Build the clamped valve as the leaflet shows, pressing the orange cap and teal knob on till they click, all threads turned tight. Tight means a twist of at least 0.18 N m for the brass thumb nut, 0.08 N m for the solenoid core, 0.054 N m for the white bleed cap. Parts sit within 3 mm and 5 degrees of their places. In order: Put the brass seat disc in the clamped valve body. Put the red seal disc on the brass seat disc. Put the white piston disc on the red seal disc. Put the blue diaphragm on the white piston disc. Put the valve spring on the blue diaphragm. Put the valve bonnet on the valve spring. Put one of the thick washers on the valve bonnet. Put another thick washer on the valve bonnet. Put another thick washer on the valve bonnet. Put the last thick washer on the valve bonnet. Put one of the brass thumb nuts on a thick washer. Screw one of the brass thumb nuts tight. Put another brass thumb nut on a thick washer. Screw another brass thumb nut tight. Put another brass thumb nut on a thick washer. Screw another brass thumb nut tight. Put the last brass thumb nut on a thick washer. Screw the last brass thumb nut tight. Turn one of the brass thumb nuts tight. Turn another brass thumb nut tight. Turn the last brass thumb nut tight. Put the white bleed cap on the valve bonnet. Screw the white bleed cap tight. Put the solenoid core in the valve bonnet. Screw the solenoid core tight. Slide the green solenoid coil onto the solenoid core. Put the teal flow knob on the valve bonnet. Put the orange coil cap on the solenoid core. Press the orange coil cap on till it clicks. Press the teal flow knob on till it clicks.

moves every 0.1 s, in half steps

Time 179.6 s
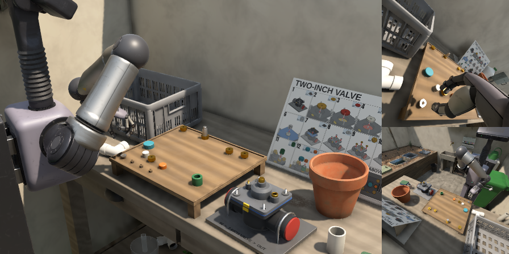C525 R438658575504600501597496524030t513518605i520560606m506561605r492534555e460576523

R498548500
R500540500
R500530500
R500522500
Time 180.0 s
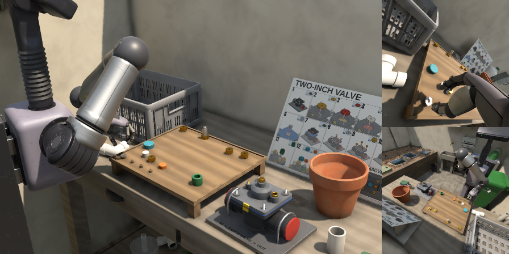C525 R438664575504600501597496525030t513518605i520560606m506561605r492534555e460578527

R500514500
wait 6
R500500500
hold
hold
